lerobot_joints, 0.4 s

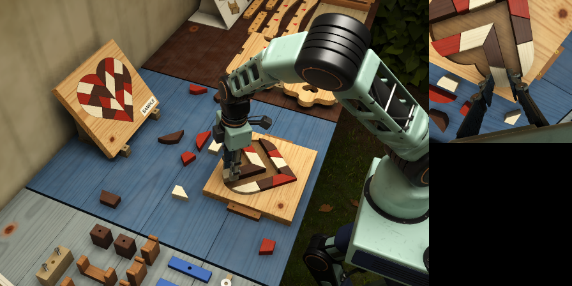R joints -42 40 -53 121 48 43 92, 439 -11 858, 1 0 -100, -71 71 0, 31. Torso joints 340. Base. Camera 174 709 1735, 28 -64 -71, -91 -41 1
{"j1.pos": -41.6, "j2.pos": 39.7, "j3.pos": -52.6, "j4.pos": 121.2, "j5.pos": 48.4, "j6.pos": 42.9, "j7.pos": 92.0, "grip.pos": 22, "t1.pos": 339.5, "forward.pos": 0.0, "left.pos": 0.0, "turn_left.pos": 0.0}

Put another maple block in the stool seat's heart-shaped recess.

{"j1.pos": -40.8, "j2.pos": 40.4, "j3.pos": -51.5, "j4.pos": 121.3, "j5.pos": 49.6, "j6.pos": 42.0, "j7.pos": 91.1, "grip.pos": 18, "t1.pos": 339.5, "forward.pos": -0.2, "left.pos": -0.1, "turn_left.pos": 0.0}
